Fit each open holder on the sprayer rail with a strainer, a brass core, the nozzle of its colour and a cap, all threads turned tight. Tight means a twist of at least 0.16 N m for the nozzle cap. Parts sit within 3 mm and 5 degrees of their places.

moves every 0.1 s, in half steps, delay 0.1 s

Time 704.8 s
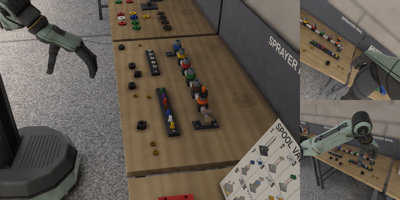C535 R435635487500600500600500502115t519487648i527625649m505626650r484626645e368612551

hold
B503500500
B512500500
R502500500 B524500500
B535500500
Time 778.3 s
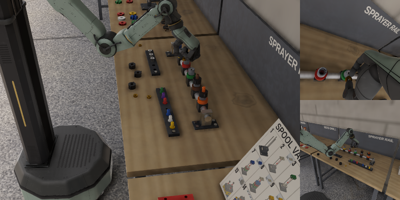C535 R538683589483598506592518466006t522538629i524571631m508553576r487551567e451672609

R523508487500468500500
R524518485500468500500
R523526487500472498500
R516528491500482498500
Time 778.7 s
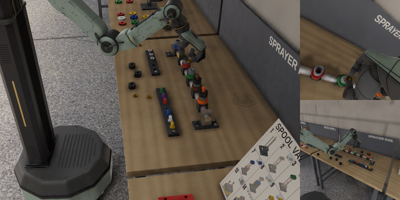C535 R544685586482598502598518490006t522538629i524571631m508553576r487551567e454668605

R507524495500492498500
R500514500
hold
R500500500500500500500
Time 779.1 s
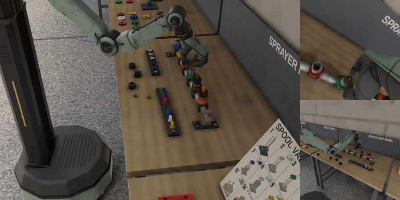C535 R546689585483598501598517499006t522538629i524571631m508553576r487551567e454668604

hold
R500500500
hold
R500502500
R500506498
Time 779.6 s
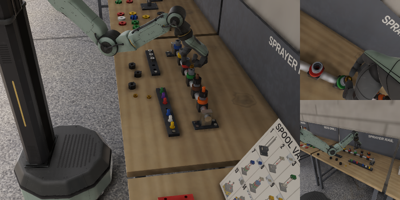C535 R546690585483598501598517499006t522538629i524571631m508553576r487551567e454668604

R500510498
R500510498
R500506500
R500504500
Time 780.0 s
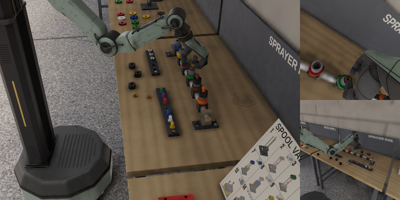C535 R546691584483598501598517499006t522538629i524571631m508553576r487551567e453668603

hold
hold
hold
R500500500500498500500t500503499i501497498
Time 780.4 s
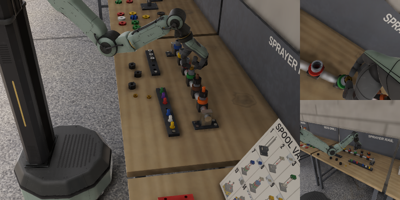C535 R546692584483598501598517499006t522538629i524571631m508553576r487551567e453668604

Rt500500499i500499500
R500500500500498500500t500499500i500501500
Rt500499500
Rt500499500i500502500
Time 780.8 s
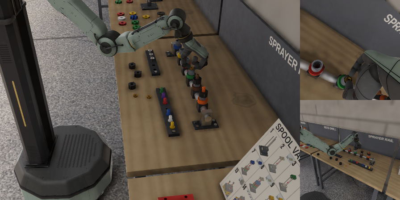C535 R546692584483598500598517500006t522537629i524571630m508553576r487551567e453668603

Rt500498500i499502500
Rt500495500i499506500m500500501r500500501
Ri499508500m500499506r500498506
Rt500498500i499507500m500498509r500499506
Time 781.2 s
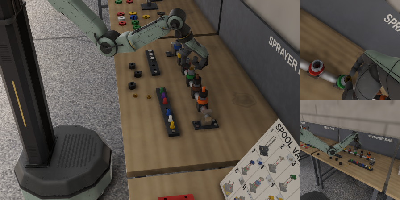C535 R546692584483598500598517500010t522535629i524573630m508553576r487551568e453668603

R500498502t500503500i500501500m500499509r500499506
R498486502m499500507r500499506
R488476497498502498500r500499506
R460474487499506494500i500499500m500501503r500499504
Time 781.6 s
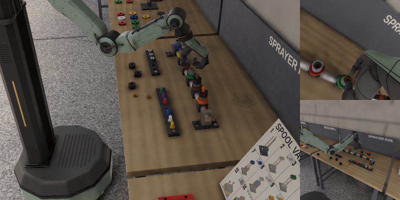C535 R546690584483599500599517500011t522535629i523578630m508552587r487549576e453668603

R429484480500508492500
R408504473499510487500
R400524471499512487500
R402544472501512488500
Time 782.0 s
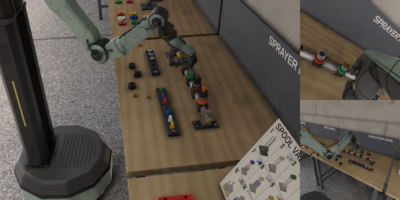C535 R530689579492600500599508493011t522536629i523577630m508553589r487548579e443677603

R412558474500510490500
R433570481499508494500
R456572488499506496500
R477558495
